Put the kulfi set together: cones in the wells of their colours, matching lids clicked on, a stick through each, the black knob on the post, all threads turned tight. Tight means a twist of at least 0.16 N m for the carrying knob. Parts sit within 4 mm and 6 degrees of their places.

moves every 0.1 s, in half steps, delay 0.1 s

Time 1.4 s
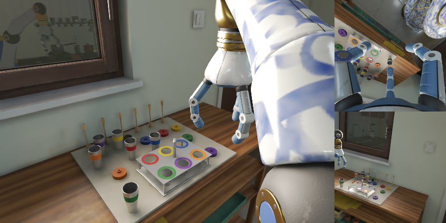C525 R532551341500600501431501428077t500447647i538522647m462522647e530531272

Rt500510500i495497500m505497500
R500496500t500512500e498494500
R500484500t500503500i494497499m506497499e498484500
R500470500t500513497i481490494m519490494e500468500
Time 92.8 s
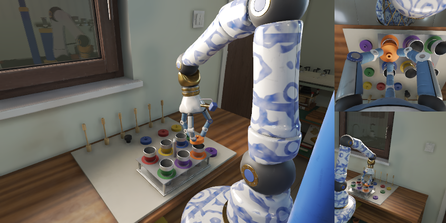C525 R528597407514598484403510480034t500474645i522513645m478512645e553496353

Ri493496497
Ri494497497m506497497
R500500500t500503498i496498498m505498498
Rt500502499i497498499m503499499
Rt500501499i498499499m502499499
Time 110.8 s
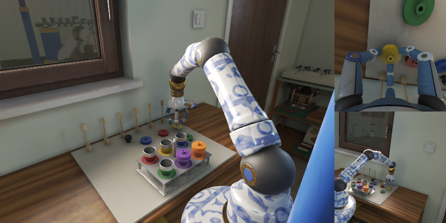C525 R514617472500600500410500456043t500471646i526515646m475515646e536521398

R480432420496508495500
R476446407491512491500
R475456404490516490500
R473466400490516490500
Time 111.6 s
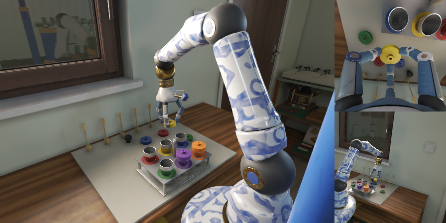C525 R504597432510599490404507473043t500471646i526515646m475515646e536504371

R475480409490512492500i470483483m530482482
R481492428494508494500
R487504449
R493512476
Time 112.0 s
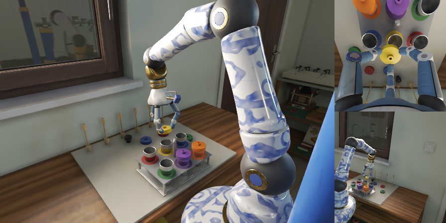C525 R500594414513598485403510480043t500471646i526516646m475515646e538501364

R498514492
R500510500
hold
R500502500
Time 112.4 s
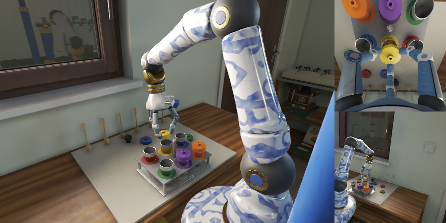C525 R499597412513598485403510480043t500471646i526516646m475515646e537501364

hold
hold
hold
R505506498497500501500
R509514496
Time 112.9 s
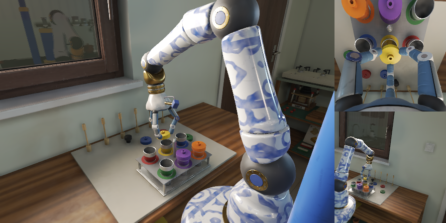C525 R499597412513598484403510480043t500471646i526516646m475515646e537501365

R509518496497500501500
R507518495
R509514491
R510506490
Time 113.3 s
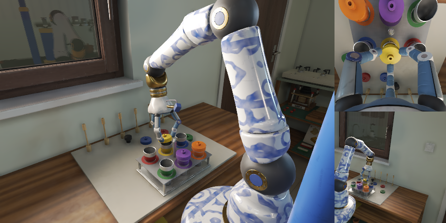C525 R501601411513598483403509479043t500471646i526516646m475515646e537501365

R508502490502500501500
R503504495505500503500
R502506496512500511500
R504506497518500517500
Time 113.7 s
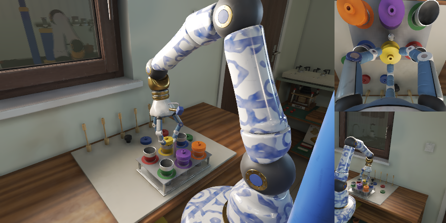C525 R502602410511598485402508480043t500471646i526516646m475515646e540499362

R503504499518502517500
R499502502516502513500
R499500502510500508500
hold
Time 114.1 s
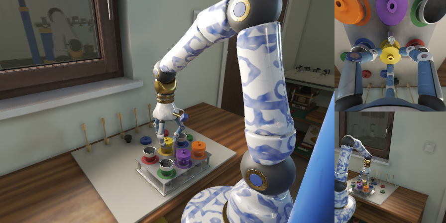C525 R502603410500600497402499481043t500471646i526516646m475515646e545497357

R500500500
hold
hold
R500504500
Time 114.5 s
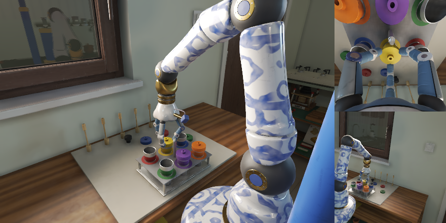C525 R502603410499600498402499480043t500471646i526516646m475515646e545497356

R500510500
R500512500
R500512500
R500516500t500524489i469483483m531482481
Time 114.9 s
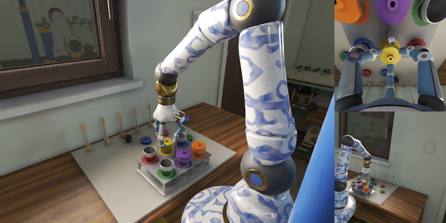C525 R502604410499600498402499480042t500471645i526516645m475515645e545497357

R500520500
R500520500t500525488i468481481m532481481
Rt500520492i474485487m525485487
R500510500t500507498i491495497m509495497
R501504498t500499500i500500501m500500501
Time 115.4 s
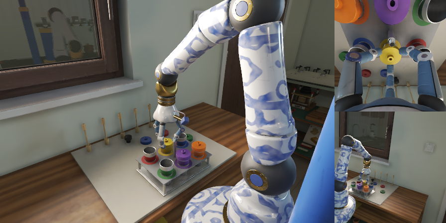C525 R502605410499600498402499480043t500471645i526516645m475515645e545497357

R500502500t500499500i501501500m499500500
Rt500499500i501501500m499501500
Rt500498500i501501500m499501500
Rt500494500i505502500m495503500
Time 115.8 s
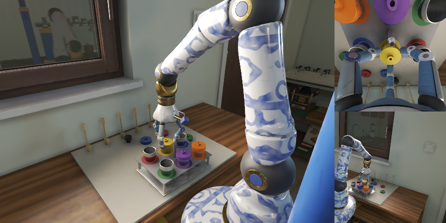C525 R502605410499600498402499480048t500468646i529517646m473516646e545497357

Rt500493501i506503501m493504501
hold
Ri502501501m497502501
R501490498
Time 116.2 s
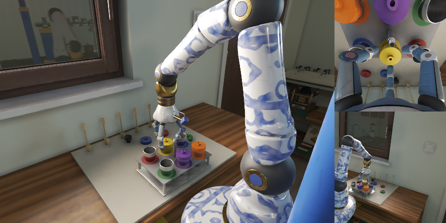C525 R502605410499600498402499480061t500461646i534520647m466520647e544497357

R501476503
R499462518
R498456540
R494470568
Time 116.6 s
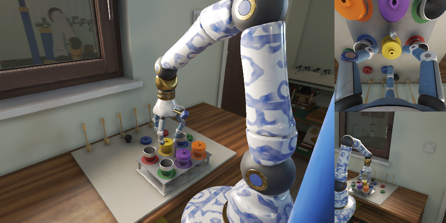C525 R502598414499600498402499480062t500461646i534520647m466520647e545497357

R492492589
R492510601503500499500
R494516602
R493520599
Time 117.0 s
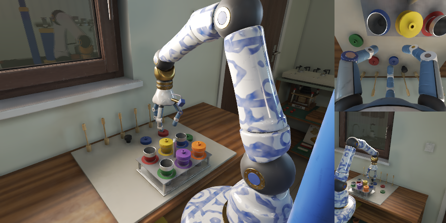C525 R500598434500600498402500480062t500461646i534520647m466520647e538503370

R492526596
R492532596
R493536592504500502500
R494548577
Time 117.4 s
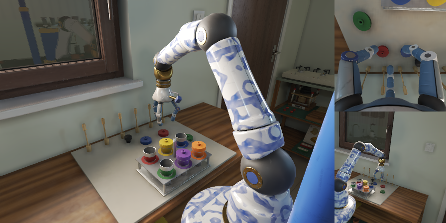C525 R499604455500600499402500480061t500461646i534520647m466520647e532513386

R496556553
R498556529
R498550508
R500536500
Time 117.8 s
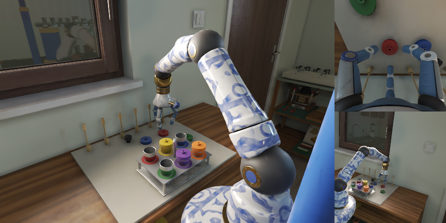C525 R498616462500600499402500480061t500461646i534520647m466520647e529521394

R500520500
R500508500
hold
R500500500
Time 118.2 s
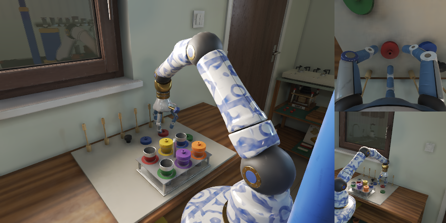C525 R498619462500600500402500480061t500461646i534520647m466520647e529521395

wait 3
R500506500
R500514500t500503500i497498500m503498500
R500522500t500508500i495497500m508495500
R502526501t500510500m505497500
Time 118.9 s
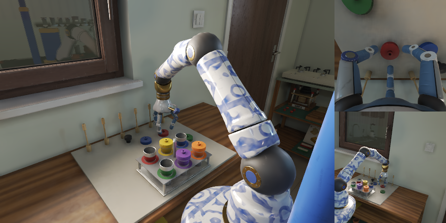C525 R498621462500600500402500480059t500463646i532519647m468519647e528522395

R502522501t500505500i495497500m505497500
R500514500t500504500i495497500m504498500
Rt500507498i490494497m511494497
Rt500517494i479488491m522487490
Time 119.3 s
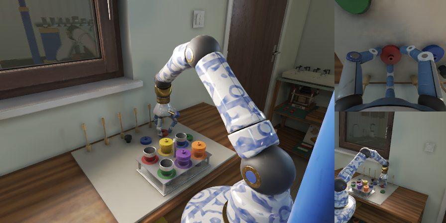C525 R499625462500600500402499480046t500470647i528516647m473516647e528524396

Rt500523489i471483484m530483483
Rt500520491i475485487m526485486
R500500500t500517493i477487489m523487489
R501488498i478487489e493496492
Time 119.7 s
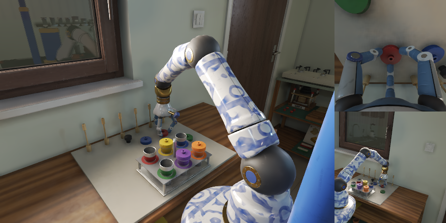C525 R498625462500600500402499480043t500472646i527515646m474515646e528524396

R500472496i477487489m523486489e496488486
R496448482t500517493
R493430467
R488426443499500497500
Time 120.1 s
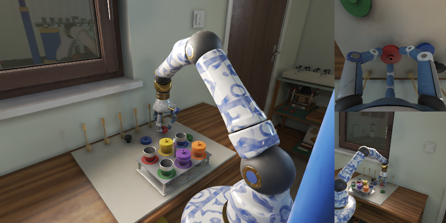C525 R498615459499600500402499480043t500472646i527515646m474515646e529518391

R482436421494502494500
R478446408490504492500
R479456402489506491500
R478466399489506491500
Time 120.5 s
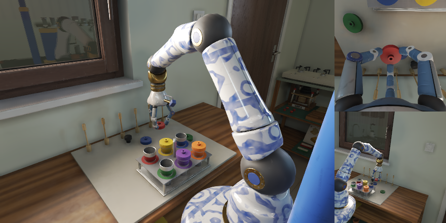C525 R494603440504600496401503483043t500472646i527515646m474515646e530509378

R477472396489504491500
R476472395489504491500
R476474395489506491500
R477476398489506491500
